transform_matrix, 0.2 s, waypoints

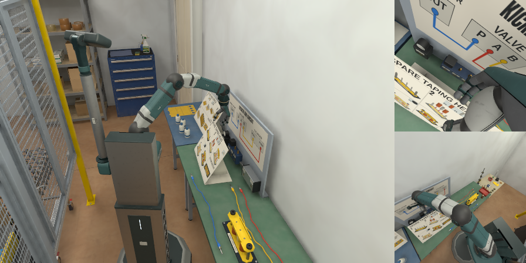R 394 -452 352, -5 57 -82, 11 -81 -57, 40, tips 15 19 124, 24 75 125, 6 74 125. Base. Camera -1208 -394 1234, 86 5 -52, 5 -100 0
matrix: 0.993 0.108 -0.054 0.394 0.119 -0.812 0.571 -0.452 0.018 -0.573 -0.819 0.352; gripper: 0.040; thumb: 0.015 0.019 0.124; index: 0.024 0.075 0.125; middle: 0.006 0.074 0.125
base: 0.000 0.000 0.000

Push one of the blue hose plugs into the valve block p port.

matrix: 0.991 0.118 -0.058 0.394 0.130 -0.814 0.566 -0.462 0.019 -0.569 -0.822 0.347
base: 0.000 0.000 0.001
